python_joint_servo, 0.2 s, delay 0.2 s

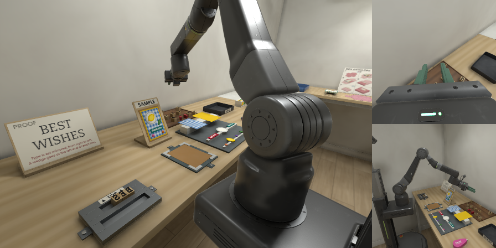R joints 16 47 71 90 -10 93, 763 -242 213, 79 -41 -45, -45 -89 3, 33. Torso joints 472. Base. Camera -80 370 380, 71 -60 -37, -64 -77 4
arm.servo_j([0.279, 0.817, 1.231, 1.577, -0.179, 1.620])
arm.gripper.move(0.033)
torso.move(0.472)
base.move(0.000, 0.000, 0.000)

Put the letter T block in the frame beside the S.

arm.servo_j([0.550, 0.779, 1.332, 1.405, 0.603, 1.505])
